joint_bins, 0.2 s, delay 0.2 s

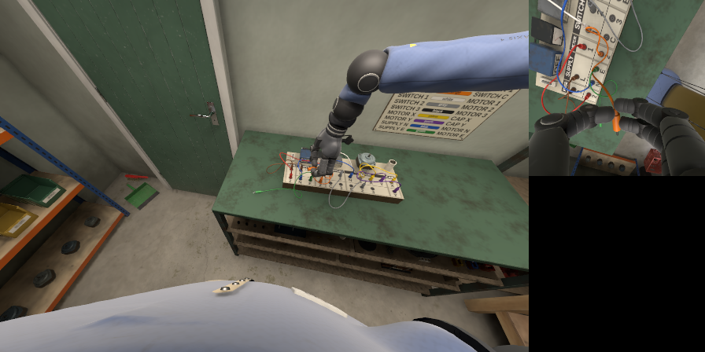R joints 107 37 -108 124 -69 10 -22, 610 -98 224, -5 12 -99, -95 -33 0, 1, tips 0 -15 158, 15 5 160, -15 14 160. Torso joints 785. Base. Camera 130 9 754, 60 12 -79, 19 -98 0

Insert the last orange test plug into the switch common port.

128 131 130 130 122 120 201 0 128 128 128 128 128 128 128 128 128 129 128 128 128
